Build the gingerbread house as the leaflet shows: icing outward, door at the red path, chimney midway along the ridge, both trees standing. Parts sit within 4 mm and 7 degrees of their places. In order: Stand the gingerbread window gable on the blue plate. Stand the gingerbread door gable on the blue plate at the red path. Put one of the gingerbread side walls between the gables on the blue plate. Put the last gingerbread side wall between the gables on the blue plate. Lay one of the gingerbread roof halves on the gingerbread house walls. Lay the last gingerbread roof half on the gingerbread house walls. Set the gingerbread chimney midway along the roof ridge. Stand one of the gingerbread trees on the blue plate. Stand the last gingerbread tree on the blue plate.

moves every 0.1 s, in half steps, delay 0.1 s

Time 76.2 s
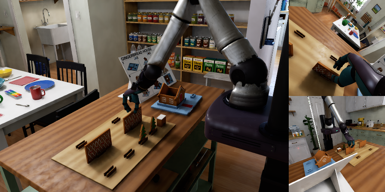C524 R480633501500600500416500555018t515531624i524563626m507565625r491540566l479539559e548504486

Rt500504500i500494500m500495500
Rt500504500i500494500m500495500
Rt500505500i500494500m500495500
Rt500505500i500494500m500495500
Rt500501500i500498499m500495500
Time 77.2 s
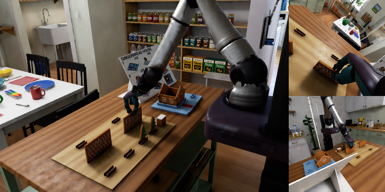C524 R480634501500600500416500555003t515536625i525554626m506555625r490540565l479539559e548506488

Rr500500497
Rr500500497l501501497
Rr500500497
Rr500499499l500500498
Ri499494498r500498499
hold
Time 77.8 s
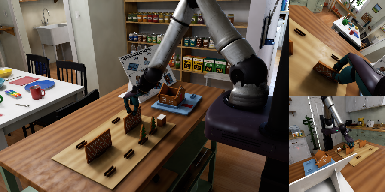C524 R480634501500600500416500555002t515537625i525554626m507555625r491539560l479540554e548506488

Rr500499498
Ri498494498
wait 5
R503486500
R506472502500502497500
R510458509498508496500
R518454519497514495500
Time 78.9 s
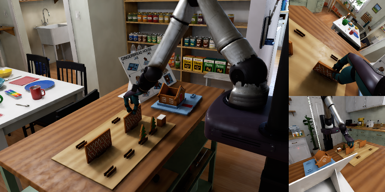C524 R480632502501600499417501556002t515537625i525554626m507555625r491538559l479539554e548503485

R527456530492522491500
R535460539491530489500
R534466540490532491500
R531470538491530492500
R528476535493526493500
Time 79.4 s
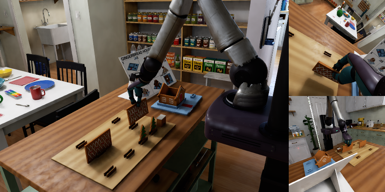C524 R486625508506599492429510569002t515537624i525554626m507555625r491538559l479540554e540496464

R531476541491528492500
R540476549488534489500
R549474557487540488500
R555472562485544487500
R556472563484546488500
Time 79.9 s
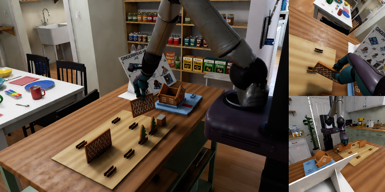C524 R494620517510598482447520582002t515537624i525554626m507555625r491538559l479540554e526501447

R558474565481546488500
R556474563480544490500
R558478565478544491500
R558480565480544493500
R559484563478546494500e476538548
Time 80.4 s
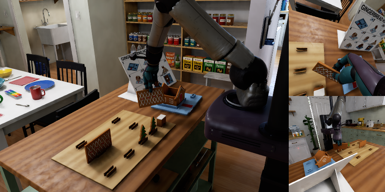C524 R504616529508594466476535591002t515537624i525554626m507555625r491538559l479539554e519508450

R559488563480546496500e481540555
R561490564479546497500e487540566
R561494564480544498500e496538574
R562494563479544500500e502536579
R562494563477544501500
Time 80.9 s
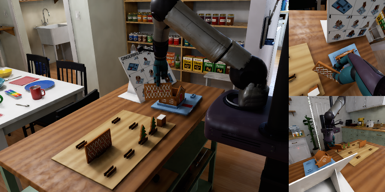C524 R515614541497588452505548588002t515537624i525554626m507555625r491538559l479540554e517515462

R562496563479544503500
R562496563478544504500
R560496562479544506500
R559500557481542507500
R553506552483540507500
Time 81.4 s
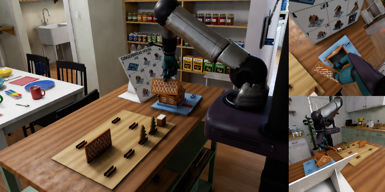C524 R526613553478579443528561574002t515537624i525554626m507555625r491538559l479540554e522521479

R545512543486532506500e524536564
R534516531489524504500e517532550
R524520521493516502500e512526535
R515518510496510502500e507518522
R507516504
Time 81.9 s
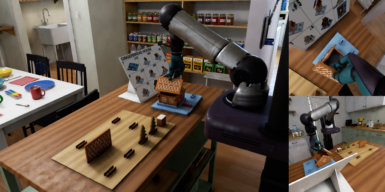C524 R532616559467574442538567564002t515537624i525554626m507555625r491538559l479540554e526526489

hold
hold
hold
hold
R501504499500502500500
R503508500497504500500
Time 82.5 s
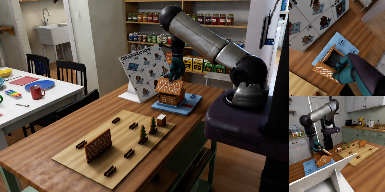C524 R532617559466574442538567564002t515537624i525554626m507555625r491538559l479540554e526527489

R503514500496506499500
R503518500496508499500
R504520498493508499500
R504518501494508500500
R506516502492506503500
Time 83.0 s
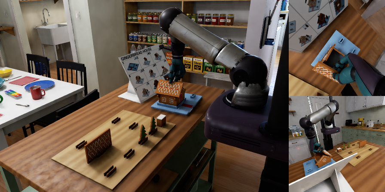C524 R533621559463572441541569559002t515537624i525554626m507555625r491538559l479540554e526530492

R504516504492504503500
R506514502489502506500
R504512504489500506500
R503510503489500506500
R504508501490500505500
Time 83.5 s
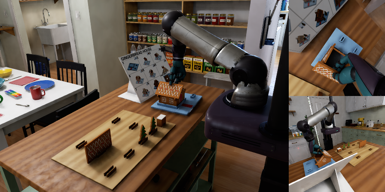C524 R533624560460567437540574554002t515537624i525554626m507555625r491538559l479540554e529533496

hold
hold
R501500499
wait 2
Rt501507498i499497499m500497499
Rt500501500i500501500m500500501
Rt500498500i500502500m500502500
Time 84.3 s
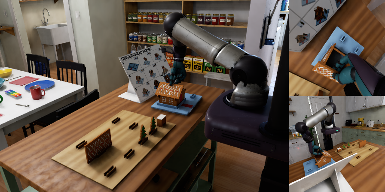C524 R533624560459564435539576551004t515536625i525554626m507556626r491538559l479540554e531534498

Rt500496500i500504500m500504500
Rt500495499i500509499m500507499r500500502l500500501
Ri499507500m500504500r500501503l500500503
Rt500499500i499504500r500500503l500500504
Rr499502504l500500504
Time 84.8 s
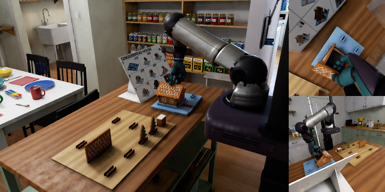C524 R533624560459564435539576551016t514531624i524563626m507561625r491539562l479539557e531534498

Ri500499499l500500502
Rr500501503l500500501
Rt500501500l500500501
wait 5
R501498496
hold
hold
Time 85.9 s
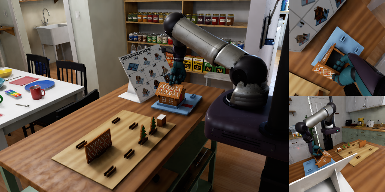C524 R533624560459564435539576551014t515532625i524561625m507561625r490540566l478539560e530534498

hold
R506480508503498500500t500494500i500506500m499506500
R512460519503494500500t500491500i500509500m499509500
R516432525507488498500
R512414519508482497500m500504500e505474488
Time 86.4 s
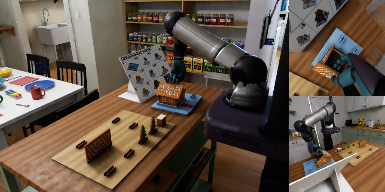C524 R535620562461566435538575554029t515525625i524569625m506569625r490540566l478539560e532532498

R497406500514474494500e489458464
R479410476517466493500e475446441
R454430446519460493500e459438413
R437454420521458494500e450438394
R422480398522458493500
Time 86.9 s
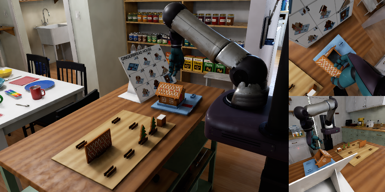C524 R530605558478574437527567569032t515524625i524570625m506570625r490540566l478539560e527522486

R414496386522458496500
R408506378522458496500
R407510375523456499500e467456359
R406512374523456499500
R406512374524456500500
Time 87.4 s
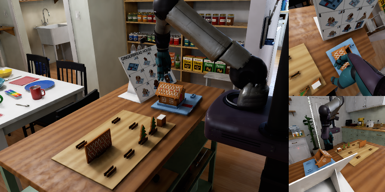C524 R513606535498584446506555584032t515524625i524570625m506570625r490540566l478539560e519512459

R406512374523458501500
R407514375523458504500e504472375
R410516375522458506500e508478382
R410518375522456506500
R410522375523456507500
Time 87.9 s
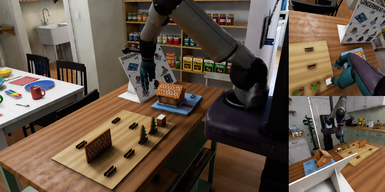C524 R494609511510591461480540589032t515524625i524570625m506570625r490540566l478539560e519506434

R409526377522458509500
R410530378520458510500
R413532378519458512500e515504420
R413534378519458512500
R413534378519456514500
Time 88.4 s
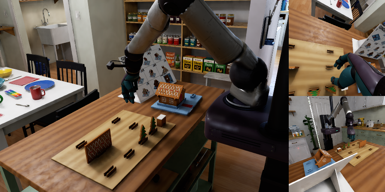C524 R476615488513597478452526584032t515524625i524570625m506570625r490540566l478539560e522506417

R413534378519456514500
R415534379518458516500
R416534380517458517500
R418532382514458518500
R424528393512462516500
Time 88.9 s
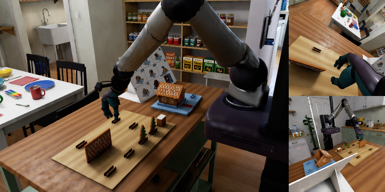C524 R458622465507600494427510568032t515524625i524570625m506570625r490540566l478539560e523508407

R435524408511468515500
R453518429508476512500
R467514450505482510500
hold
R492502488
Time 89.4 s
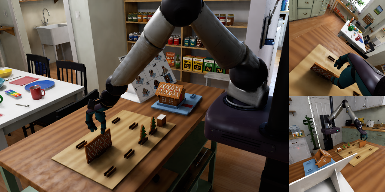C524 R447626451501600500417501555032t515524625i524570625m506570625r490540566l478539560e523510406

hold
R501498499
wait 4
R503498503
R504498504
hold
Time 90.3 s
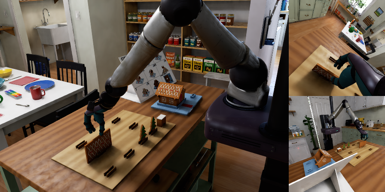C524 R447626451500600500416500555032t515524625i524570625m506570625r490540566l478539560e522510406

R504498504
hold
hold
hold
R503518500t500507500i500496500m500495500
R503536500
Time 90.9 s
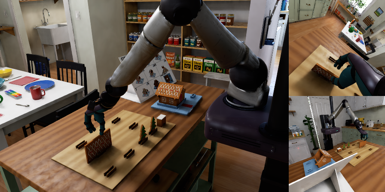C524 R447627451500600500416500555029t515525625i524570625m506569625r490540566l478539560e522510407

R503546500t500506500i500496500m500495500
R501542501501500501500t500505500i500496500m500495500
R503528500t500505500i500496500m500495500
Rt500505500i500496500m500495500
Rt500505500i500496500m500494500
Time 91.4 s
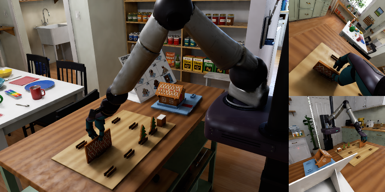C524 R447634451500600500416500555012t515534625i524563625m506561626r490540566l478539560e518513409

Rt500505500i500496500m500494500
Rt500505500i500496500m500494500
Rt500500499i500495500m500499499
Rt500500499i500495500
Ri500495500m500500499
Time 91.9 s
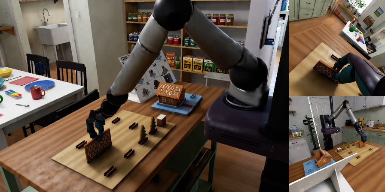C524 R447634451500600500416500555005t515536625i524556626m506557625r490540566l478539560e518513410

Rt500503500i499500500m500499500
Rt501508498i499499499m500497499r500501499l501500499
Rt501513496i499497498m500495498r500500497l501500497
Rt501512496i499495498m500494498
Ri499494498m499494497r500500497l501500497
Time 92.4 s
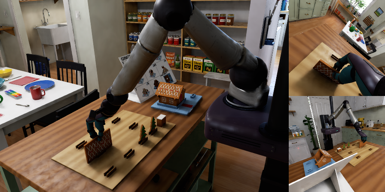C524 R447634451500600500416500555003t515538624i524556625m507556625r491540563l479539557e518513410

Rr500500497l500500498
Rr499499498l500500498
hold
Rr500499499
Rr500499498
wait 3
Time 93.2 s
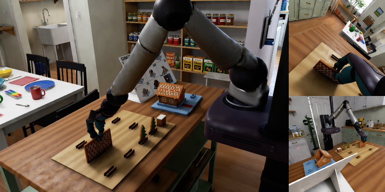C524 R447634451500600500416500555002t515538624i524556625m506556625r490538559l479539554e518513410

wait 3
R504482504
R509466508499496499500
R520448523499492499500
R532438539498484496500
R549434565497476495500
R562432581495468493500
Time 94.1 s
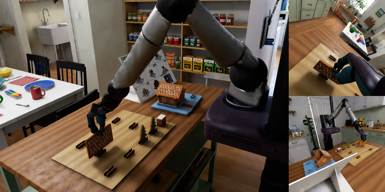C524 R450627454501600500414501550002t515538624i524556625m506555625r490538559l479539554e523504420

R572432596497462492500
R577432603497458492500e594436671
R582432607497456492500e602452650
R583432608497454492500e604464630
R586434611498454490500e601472606
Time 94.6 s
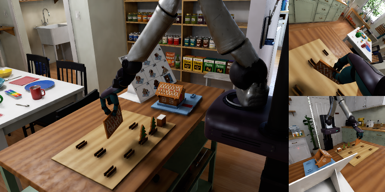C524 R464614473508600499404508526002t515538624i524556625m506555625r490538559l479539554e541491452

R588434612498454490500e593480582
R586436614499454489500
R586436614499454489500
R586440614499454489500
R589444614499456489500
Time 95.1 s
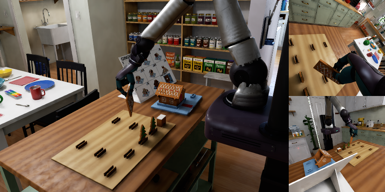C524 R481602495515599502401515495002t515538624i524556625m506555625r490538559l479539554e557488465

R589456614501456490500
R590468615502456489500
R592484616502454489500
R593496618504454490500
R595506619504454490500
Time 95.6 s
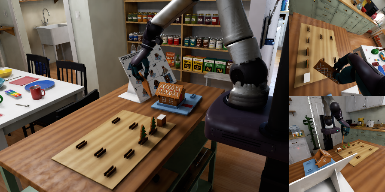C524 R499595518520598508409522465002t515538624i524556625m506555625r490538559l479539554e563491474

R595512619506456490500
R595514619506456490500
R595514619506456490500
R595512619506454490500
R596514617508454491500
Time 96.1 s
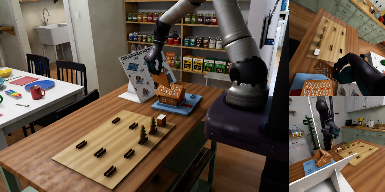C524 R517597542522596519425529440002t515538624i524556625m506555625r490538559l479539554e565499488

R592518613507456493500
R589524608508458494500
R576536592508464494500e505554555
R563548574507470495500
R543556548504480496500
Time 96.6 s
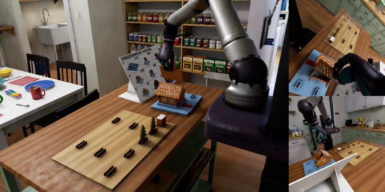C524 R534602564520594529447535423002t515538624i524556625m506555625r490538559l479539554e568509500

R526558528503488497500
R512548513
R506536502
R503520500
hold
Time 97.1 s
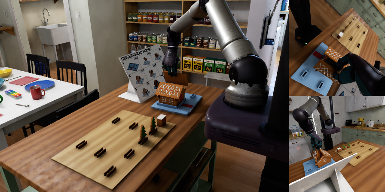C524 R539612570519593532453537420002t515538624i524556625m506555625r490538559l479539554e568515504

hold
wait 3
R500498494
R498498493
hold
hold
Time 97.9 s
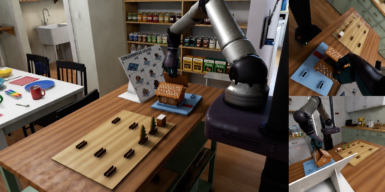C524 R538613570519593532453537420002t515538624i524556625m506555625r490538559l479539554e567515504

hold
hold
R501502496
R503506497500498500500
R503510497499496499500
R501512499
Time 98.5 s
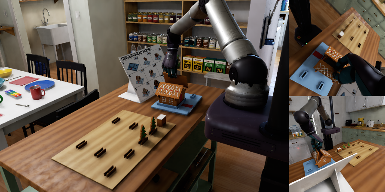C524 R538614569519593532453537420002t515538624i524556625m506555625r490538559l479539554e567515505

R501514499496496499500
R501514499
R503512500496498502500
R501508501
R503506500
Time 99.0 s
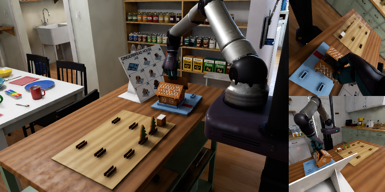C524 R539617570519594530455535418002t515538624i524556625m506555625r490538559l479539554e567518507

R503504500
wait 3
Rt501508497i499496498m500496498
Rt500503499i500499499m500499499
Rt500499500i500501500m500501500
Rt500497500i500503500m500503500
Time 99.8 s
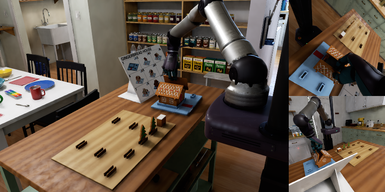C524 R539617570518594530455535418004t515537624i524557625m506556625r490538559l479539554e567519507

Rt500495500i500505500m500505500
Rt500495500i500505500m500505500r500500502l500500502
Rr500501505l500499502
Rl501499503
Rl500500502
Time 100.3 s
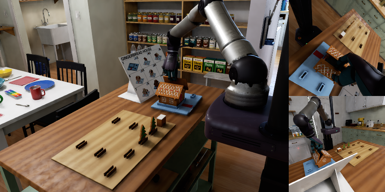C524 R539617570518594530455535418016t515532624i524563625m506562625r490539563l479539557e567519507

Rl500500502
Rr500501501
Rm501500500r500501501l500500502
Rr500501501
Rr500501501
hold
R500498497497500500500
R498500496495500503500
R498502493488500508500
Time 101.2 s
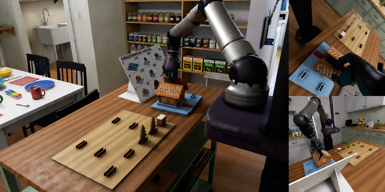C524 R539617570518594529455534418016t515531624i524563625m507562625r490540566l478539560e567519507

R498504493482500511500
R498506490478500513500
R498508490477500514500
R497506492478500513500
R498504493481500512500
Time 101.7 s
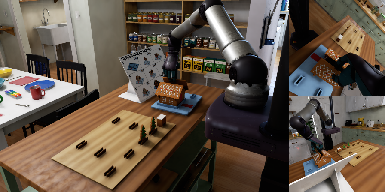C524 R538619568511598517453520414016t515531624i524563625m507562625r490540566l478539560e570525512

R497500492485500508500
R498498490
R495496488
R495494488499500501500
R495494488
